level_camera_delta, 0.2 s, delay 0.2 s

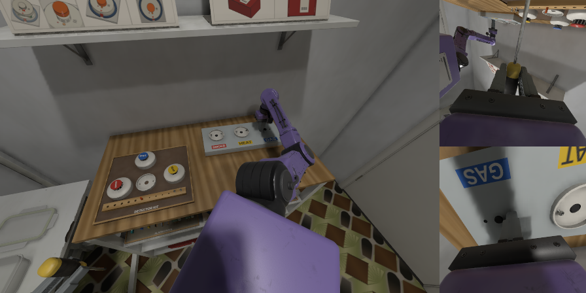R 246 591 658, 0 100 1, -98 0 -19, 0. L -344 454 12, 46 5 89, -89 0 46, 29. Base. Head -62 49. Camera 648, 0 75 66, 100 0 0

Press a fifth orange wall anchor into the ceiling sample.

R501499500499500500500 L500500504500500500472 B500500500
